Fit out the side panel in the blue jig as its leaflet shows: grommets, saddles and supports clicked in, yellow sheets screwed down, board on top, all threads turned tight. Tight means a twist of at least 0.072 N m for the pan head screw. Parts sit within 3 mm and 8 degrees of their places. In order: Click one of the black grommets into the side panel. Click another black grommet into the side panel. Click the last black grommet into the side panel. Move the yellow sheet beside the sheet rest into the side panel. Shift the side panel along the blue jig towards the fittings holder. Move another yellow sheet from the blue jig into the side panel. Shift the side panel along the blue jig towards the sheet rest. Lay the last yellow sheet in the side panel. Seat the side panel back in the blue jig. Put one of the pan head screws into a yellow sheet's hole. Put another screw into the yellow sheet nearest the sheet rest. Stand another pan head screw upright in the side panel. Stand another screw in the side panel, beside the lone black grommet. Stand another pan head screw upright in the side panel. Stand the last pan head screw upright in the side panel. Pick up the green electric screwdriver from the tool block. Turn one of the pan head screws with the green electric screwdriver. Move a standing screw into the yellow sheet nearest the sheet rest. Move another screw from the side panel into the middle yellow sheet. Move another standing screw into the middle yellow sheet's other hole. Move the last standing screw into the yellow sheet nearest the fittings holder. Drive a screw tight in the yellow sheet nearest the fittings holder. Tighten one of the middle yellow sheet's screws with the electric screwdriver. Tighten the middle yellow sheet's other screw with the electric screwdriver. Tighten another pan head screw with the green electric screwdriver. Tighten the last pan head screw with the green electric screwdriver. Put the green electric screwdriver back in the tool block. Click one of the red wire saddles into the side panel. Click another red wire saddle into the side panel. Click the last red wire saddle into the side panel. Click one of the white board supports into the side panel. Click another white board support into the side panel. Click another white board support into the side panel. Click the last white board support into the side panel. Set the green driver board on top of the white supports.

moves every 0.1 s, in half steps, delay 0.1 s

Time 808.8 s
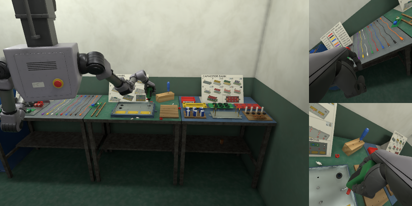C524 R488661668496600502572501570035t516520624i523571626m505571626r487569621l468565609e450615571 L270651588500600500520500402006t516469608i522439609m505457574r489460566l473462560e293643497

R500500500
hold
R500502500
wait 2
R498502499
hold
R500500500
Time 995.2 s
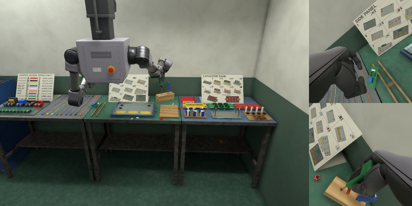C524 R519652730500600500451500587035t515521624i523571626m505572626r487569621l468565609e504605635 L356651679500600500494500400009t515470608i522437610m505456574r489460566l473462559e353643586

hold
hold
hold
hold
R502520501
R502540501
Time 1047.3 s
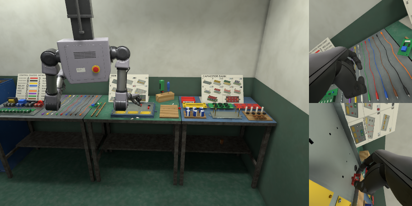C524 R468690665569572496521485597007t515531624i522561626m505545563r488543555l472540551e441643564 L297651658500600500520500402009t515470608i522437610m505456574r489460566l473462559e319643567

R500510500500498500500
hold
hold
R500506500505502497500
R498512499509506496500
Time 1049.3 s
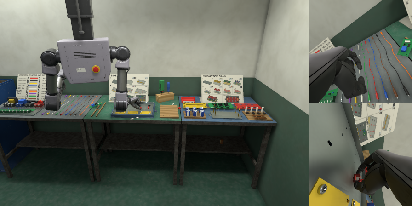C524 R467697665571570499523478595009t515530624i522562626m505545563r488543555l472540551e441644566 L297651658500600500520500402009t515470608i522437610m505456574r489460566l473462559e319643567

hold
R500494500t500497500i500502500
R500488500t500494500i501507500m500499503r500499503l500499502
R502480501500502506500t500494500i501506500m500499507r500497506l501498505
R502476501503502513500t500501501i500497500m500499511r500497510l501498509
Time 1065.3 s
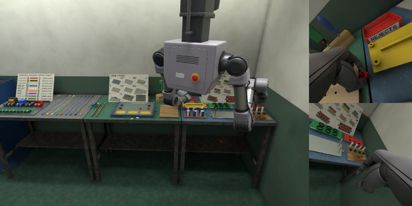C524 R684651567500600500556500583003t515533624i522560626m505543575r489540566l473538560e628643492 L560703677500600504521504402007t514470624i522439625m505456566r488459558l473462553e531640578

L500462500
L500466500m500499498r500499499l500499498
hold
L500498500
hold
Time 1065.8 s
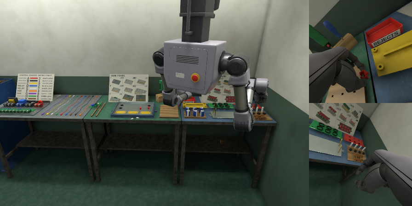C524 R684651567500600500556500583003t515533624i522560626m505543575r489540566l473538560e628643492 L560696677500600504521504402008t514470624i522439625m505455563r488458557l472460551e530641577

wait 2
L473480485500514500500
L445462467500528500500
L430472459500534500500
L435492462500532500500
L443512466500530500500
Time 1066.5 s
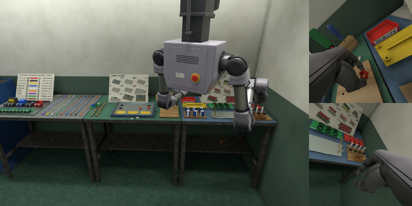C524 R684651567500600500556500583003t515533624i522560626m505543575r489540566l473538560e628643492 L550691671501600505504505400008t514470624i522439625m505455563r488458557l472460551e517644570

L450528470498526499500t505487496i499513495r500499499
L466536479498516499500
L489532493
L502526501
L502518501
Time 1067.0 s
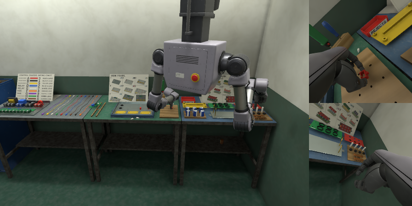C524 R684651567500600500556500583003t515533624i522560626m505543575r489540566l473538560e628643492 L540697665501600504485504401008t515470624i522439625m505455563r488457556l472460551e502644565

L498508499
hold
hold
hold
Lt501493498i499506498
Lt499500500i500501500
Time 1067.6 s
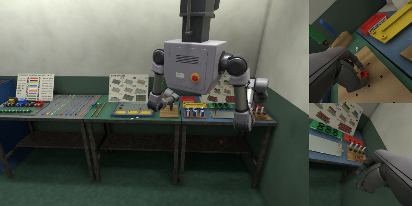C524 R684651567500600500556500583003t515533624i522560626m505543575r489540566l473538560e628643492 L540700665502600504485504401008t516470624i522439625m505455563r488457556l472460551e502644565

Lt500501500i500499500
hold
Lt501501500i500499500
Li500499500
Lt500505500i500495500m500500501
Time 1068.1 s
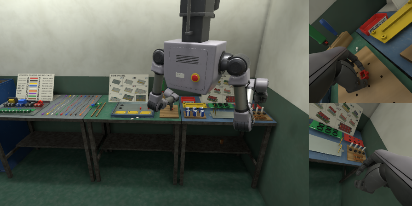C524 R684651567500600500556500583003t515533624i522560626m505543575r489540566l473538560e628643492 L540700665502600504485504401011t515472624i522437625m505455563r488457556l472460551e502644565

Lt500506500i501493500m500501505r500502505l500501504
Lm500502507r500501505l501502505
Lt500502500m500501507r500501505l501502506
Lm500500506r500501505l500501505
Lr500501505
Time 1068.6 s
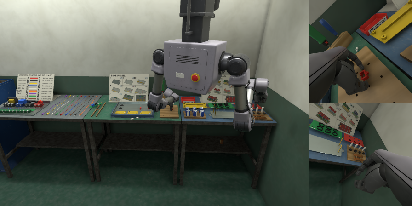C524 R684651567500600500556500583003t515533624i522560626m505543575r489540566l473538560e628643492 L540700665502600504485504401019t515478624i523430625m505457569r488458560l473462555e502644565

L500492500r500501504
L502478501l500500501
L500470500
L501470498
L497478497500494492500m500500501
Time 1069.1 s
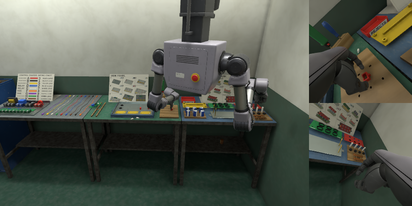C524 R684651567500600500556500583003t515533624i522560626m505543575r489540566l473538560e628643492 L540697665502600504486504401020t515478624i523429625m505457574r489460566l473462559e502644565

L491486496499484481500
L485494494496478474500
L486498492497478470500
L486502490497478470500
L488504491495476472500
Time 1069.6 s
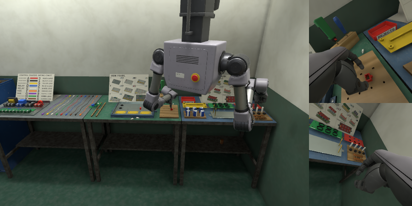C524 R684651567500600500556500583003t515533624i522560626m505543575r489540566l473538560e628643492 L538692663519598504501504400020t515478624i523429625m505457575r489460566l473463559e494642563

L488504491495476472500
L486506490497478470500
L486506490497478470500
L486506490497478472500
L488504491497478472500
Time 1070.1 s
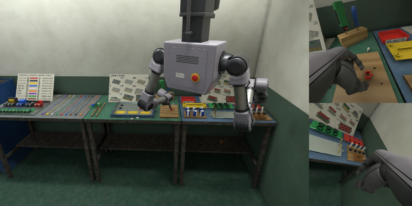C524 R684651567500600500556500583003t515533624i522560626m505543575r489540566l473538560e628643492 L536693661544589508523497403020t515478624i523429625m505457575r489460566l473463559e485640559

L488506491497476472500
L489506493497482479500
L497502497499492489500
hold
hold
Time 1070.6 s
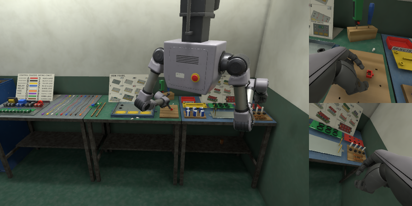C524 R684651567500600500556500583003t515533624i522560626m505543575r489540566l473538560e628643492 L534694659560579514537488408020t515478624i523429625m505457575r489460566l473463559e481638556

hold
L497494503500514500500i500501500
L496488509500528500500t500495499i499505499m500500499r500500499l500500499
L492482514502534501500t500499500i500501500m500499500r500500501l500500501
L495486513500532500500t500497500i500502500r500501500l500499500
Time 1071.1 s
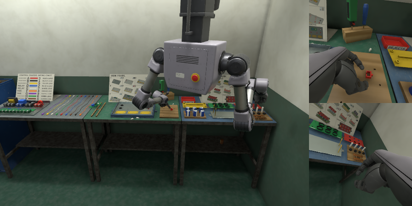C524 R684651567500600500556500583003t515533624i522560626m505543575r489540566l473538560e628643492 L533692660561579506524489404017t515476624i522432625m505457574r489460565l473463559e477636559

L498504508499524502500t500501501i500498501r500500501l500500501
L498518506500514500500
L498516501i500498500m500501500
Lt500501500
Ll500500499
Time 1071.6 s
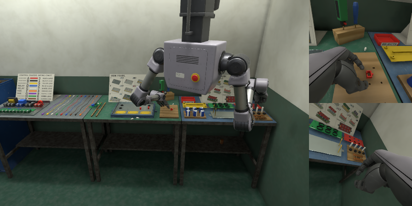C524 R684651567500600500556500583003t515533624i522560626m505543575r489540566l473538560e628643492 L532694662562579497510489401018t515477624i523430626m505456575r489460567l473462560e472633566

hold
L504500501
L518504509499502502500
L531510516499504502500
L531514516500504500500
L520520509
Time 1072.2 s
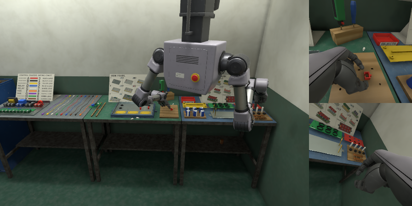C524 R684651567500600500556500583003t515533624i522560626m505543575r489540566l473538560e628643492 L536695663561579496508489401019t515477624i523430625m505457574r489460567l473462559e477635567

L509526504500502500500
L504528501
L500518500
hold
hold
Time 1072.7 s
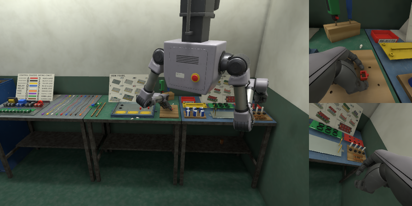C524 R684651567500600500556500583003t515533624i522560626m505543575r489540566l473538560e628643492 L539701665561579495507488401019t515477624i523430626m505457574r489460567l473462559e483638569

Lt500498500i500501500
Lt500495500i500505500
Lt500495500
Lt500495500i500505500
Lt500496500i500505500
Lt500496500i500505500
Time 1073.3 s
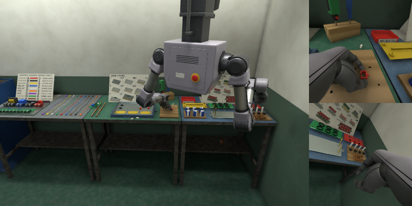C524 R684651567500600500556500583003t515533624i522560626m505543575r489540566l473538560e628643492 L539701665561579495507488401011t515472624i522435626m505457574r489460567l473462559e483638569

Lt500496500i500503500
Lt501494498i500506498m500500499r500500499
Lt501487496i499513495m500500497r500500497l500500498
Lt502481493i498519492
Lm500500497r500500497l500500497
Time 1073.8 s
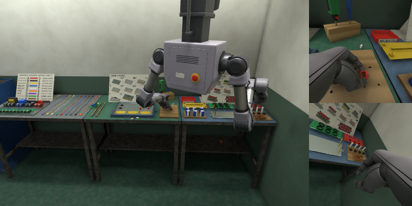C524 R684651567500600500556500583003t515533624i522560626m505543575r489540566l473538560e628643492 L539701665561579495507488401007t514469624i522438625m505457573r489460565l473462558e483638569

Lt503481494i498519493m500500497r500500497
Lm500500497r500500497l500500498
Lt504481494m500500497r500500497l500500498
hold
L500500500t505481494m500500497r500499497l500499498
L500492500
